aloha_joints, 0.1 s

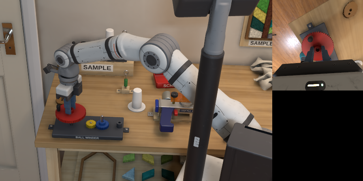R joints -81 53 63 0 64 -11, 164 682 95, 0 -1 -100, 100 4 0, 24. Torso joints 488. Camera -975 -23 1111, 76 30 -57, 39 -92 4
[-1.420, 0.928, 1.100, 0.002, 1.121, -0.190, 0.21, 0.488]

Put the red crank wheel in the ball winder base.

[-1.419, 0.934, 1.104, 0.002, 1.111, -0.190, 0.00, 0.488]
